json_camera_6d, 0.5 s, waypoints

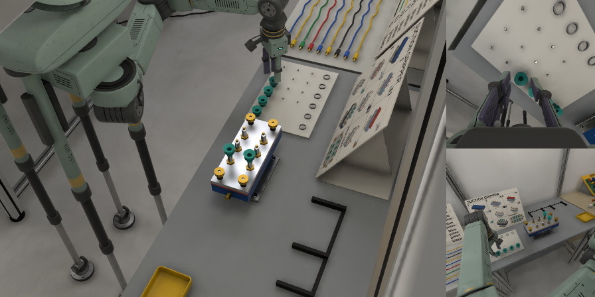R 153 -230 1681, 7 66 75, 35 69 -64, 39. Base. Camera 2029, -8 -65 -75
{"arm": {"position": [0.153, -0.230, 1.681], "rotation": [0.934, -0.310, 0.180, 0.351, 0.687, -0.636], "gripper": 0.039}, "base": [0.000, 0.000, 0.000]}

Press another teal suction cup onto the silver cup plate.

{"arm": {"position": [0.154, -0.217, 1.693], "rotation": [0.938, -0.302, 0.173, 0.340, 0.692, -0.637], "gripper": 0.039}, "base": [0.000, 0.000, 0.000]}
